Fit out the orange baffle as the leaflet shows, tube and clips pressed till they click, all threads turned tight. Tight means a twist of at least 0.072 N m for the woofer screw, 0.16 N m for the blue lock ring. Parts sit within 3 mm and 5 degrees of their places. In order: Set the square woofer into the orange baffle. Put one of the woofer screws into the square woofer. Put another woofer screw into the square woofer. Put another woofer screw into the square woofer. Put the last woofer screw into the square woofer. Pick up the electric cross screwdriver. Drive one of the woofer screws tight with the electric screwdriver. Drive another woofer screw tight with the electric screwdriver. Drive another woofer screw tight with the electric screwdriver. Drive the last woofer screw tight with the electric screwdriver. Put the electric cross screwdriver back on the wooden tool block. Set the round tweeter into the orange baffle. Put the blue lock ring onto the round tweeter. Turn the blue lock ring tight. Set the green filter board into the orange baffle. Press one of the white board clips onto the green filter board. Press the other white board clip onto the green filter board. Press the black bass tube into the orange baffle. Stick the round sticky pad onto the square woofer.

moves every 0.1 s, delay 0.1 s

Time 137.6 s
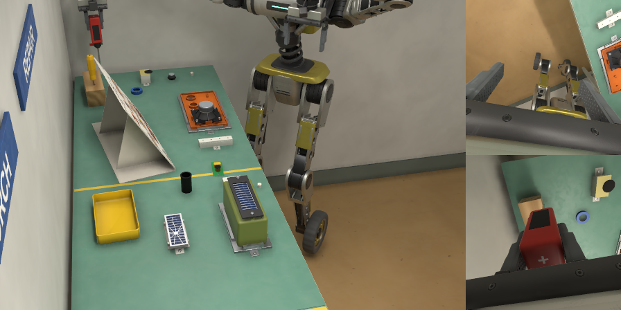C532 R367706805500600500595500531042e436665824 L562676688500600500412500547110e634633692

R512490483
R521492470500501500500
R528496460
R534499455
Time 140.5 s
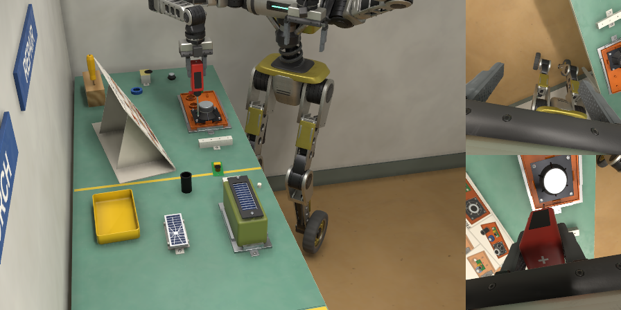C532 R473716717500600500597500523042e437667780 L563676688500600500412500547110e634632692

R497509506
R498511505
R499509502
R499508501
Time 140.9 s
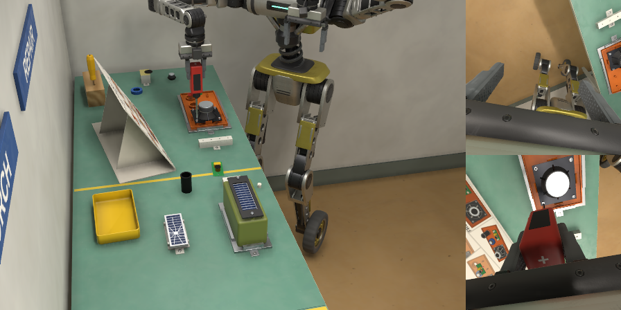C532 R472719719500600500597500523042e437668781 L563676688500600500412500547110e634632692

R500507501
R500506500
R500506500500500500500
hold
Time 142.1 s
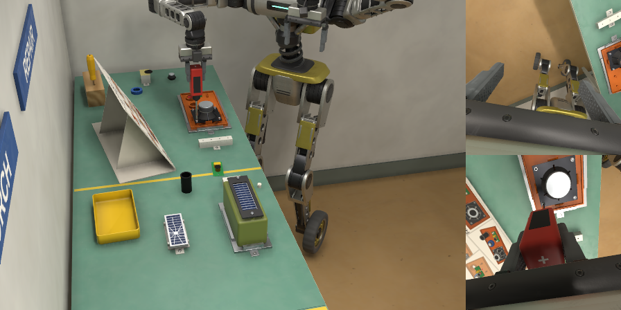C532 R472721719499600500597501523042e437669781 L563676688500600500412500547110e634632692

hold
hold
hold
hold
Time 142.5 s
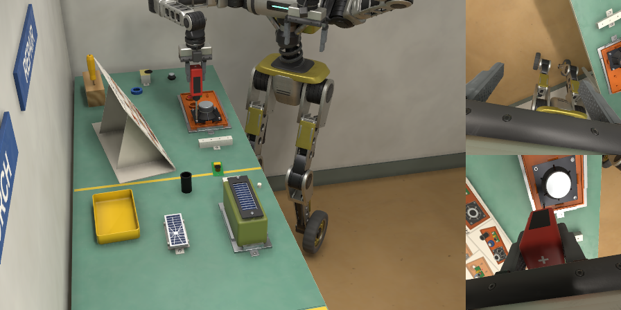C532 R472721719499600500597501523042e437669781 L563676688500600500412500547110e634632692

hold
hold
hold
hold
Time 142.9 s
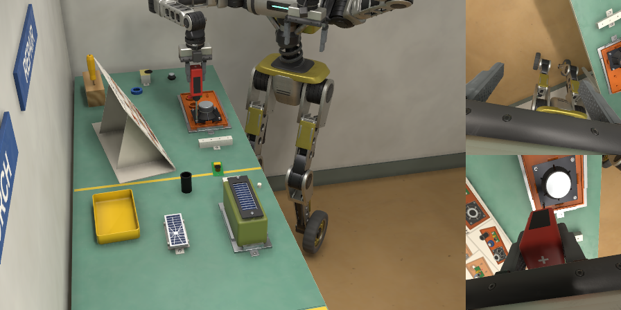C532 R472721719499600500597501523042e437669781 L563676688500600500412500547110e634632692

R500506500
hold
hold
hold
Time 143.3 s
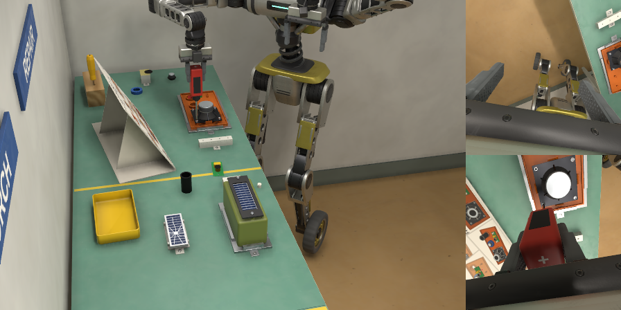C532 R472721719499600500597501523042e437669781 L563676688500600500412500547110e634632692

hold
hold
hold
hold
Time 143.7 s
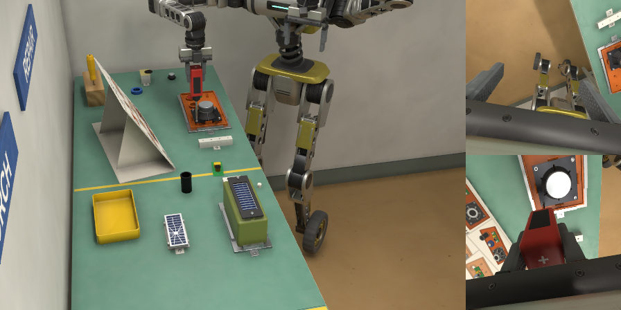C532 R472721719499600500597501523042e437669781 L563676688500600500412500547110e634632692

hold
hold
hold
R499505501
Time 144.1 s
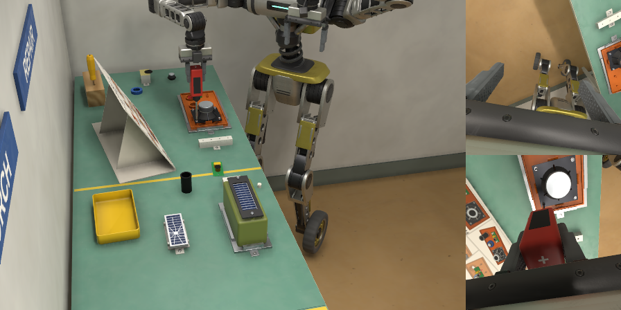C532 R472721719499600500597501523042e437670781 L563676688500600500412500547110e634632692

hold
R500505500
R500505500
hold
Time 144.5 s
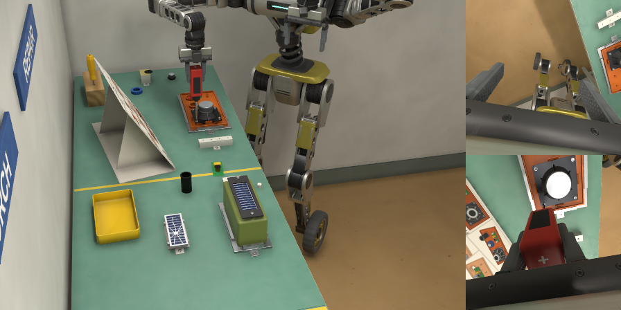C532 R472722719499600500597501523042e437670782 L563676688500600500412500547110e634632692

hold
hold
hold
hold
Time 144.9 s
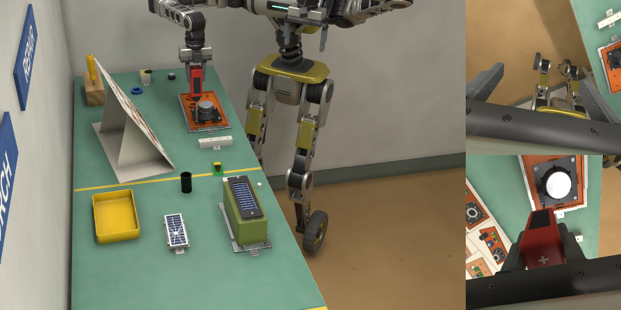C532 R472722719499600500597501524042e437670782 L563676688500600500412500547110e634632692

hold
hold
hold
hold
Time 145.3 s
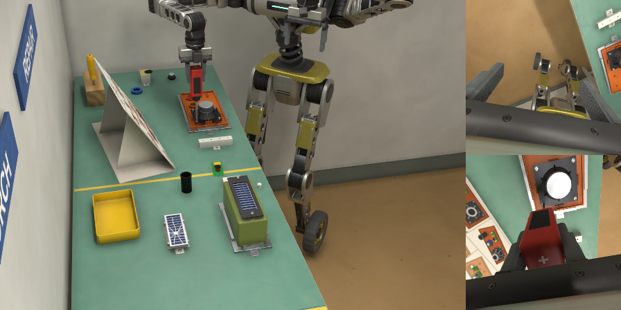C532 R472722719499600500597501525042e437670781 L563676688500600500412500547110e634632692

hold
hold
R500503500500497500500e499497501
R500500500500492500500
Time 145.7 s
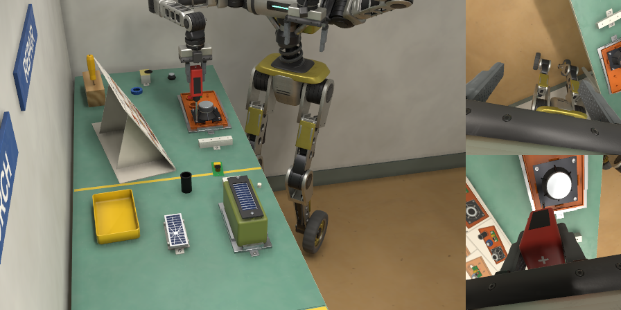C532 R472722719499600500597501526042e437670781 L563676688500600500412500547110e634632692

R500498500500493500500
R501495500
R502488500
R506483500
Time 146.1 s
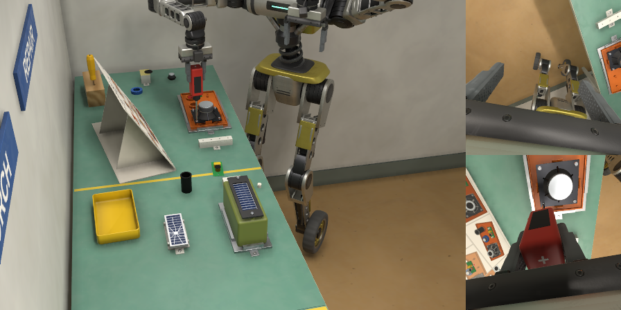C532 R473720719499600500594501533042e437668781 L563676688500600500412500547110e634633693

R518484499500502500500
R531489500500504500500
R536495505500504500500
R535499510500504500500
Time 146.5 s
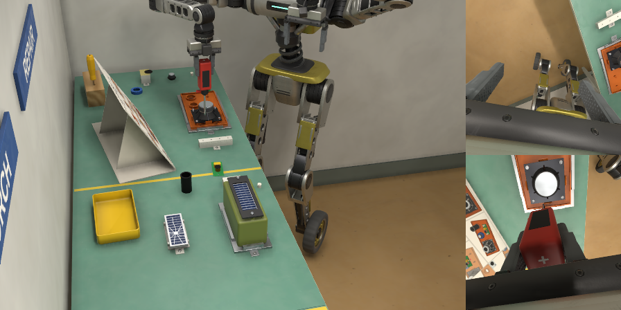C532 R482715719499600500595501530042e438666777 L563676688500600500412500547110e634632693

R528500512500503500500
R520501510500502500500
R510500505
R503500502
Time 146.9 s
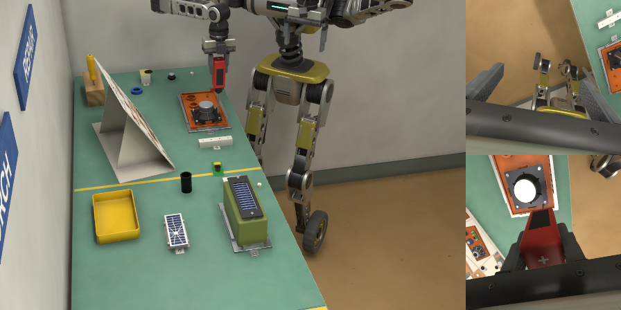C532 R493715724499600500597501526042e440666772 L563676688500600500412500547110e634632693

hold
hold
R500505500500500499500
R500510500
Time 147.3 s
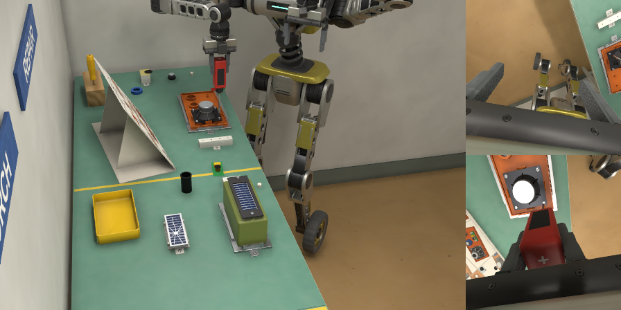C532 R493716724499600500597501526042e440666772 L563676688500600500412500547110e634633693

R500511500
R500509500
R500508500
R500507500
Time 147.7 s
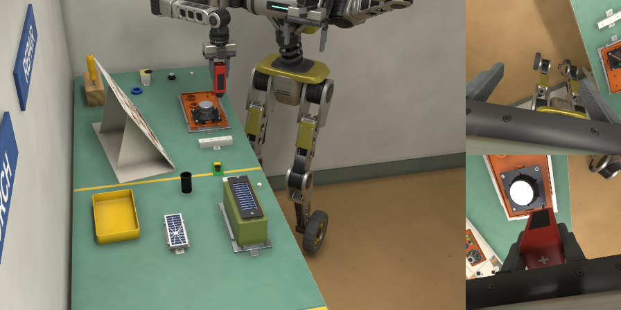C532 R493720724500600500597501526042e440668772 L563676688500600500412500547110e634633692

R500507500
hold
hold
hold
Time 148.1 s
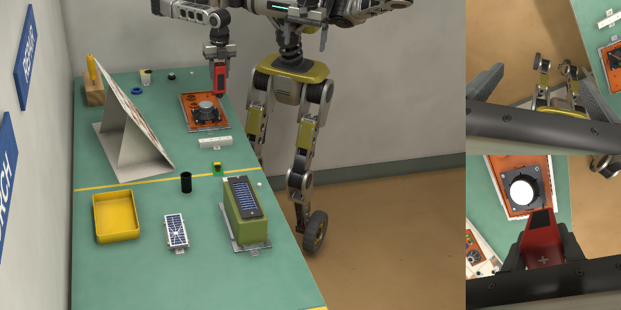C532 R493720724499600500597501526042e440668772 L563676688500600500412500547110e634632692

hold
hold
R500507500
hold
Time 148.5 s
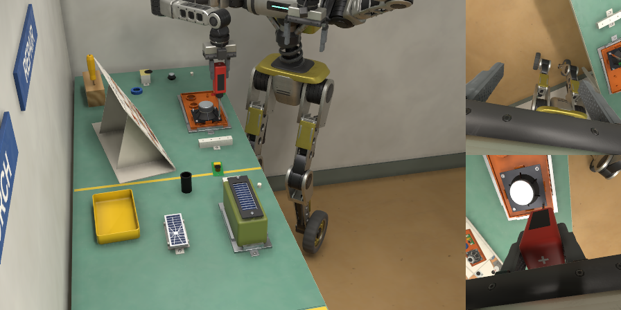C532 R493721724499600500597501526042e440669772 L563676688500600500412500547110e634633692

hold
hold
R500507501
hold
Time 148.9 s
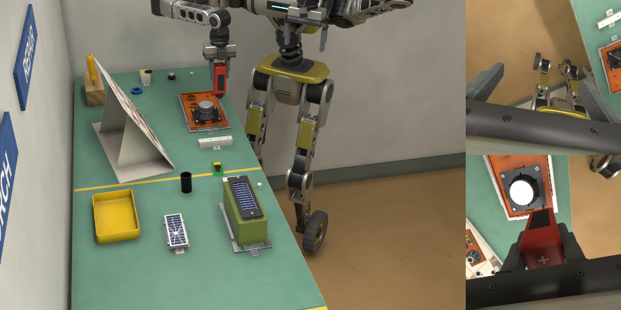C532 R493721724499600500597501526042e440669772 L563676688500600500412500547110e634633692

hold
hold
hold
hold
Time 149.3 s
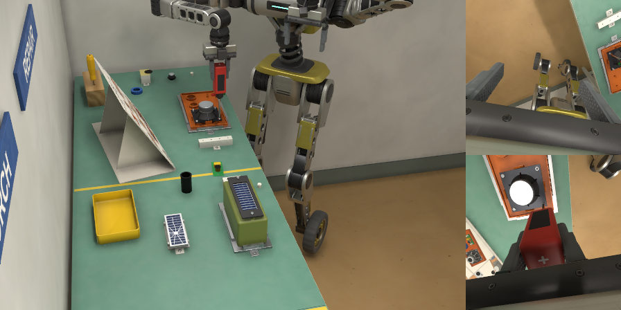C532 R493721724499600500597501526042e440669772 L563676688500600500412500547110e634633692

hold
R500506500
hold
hold
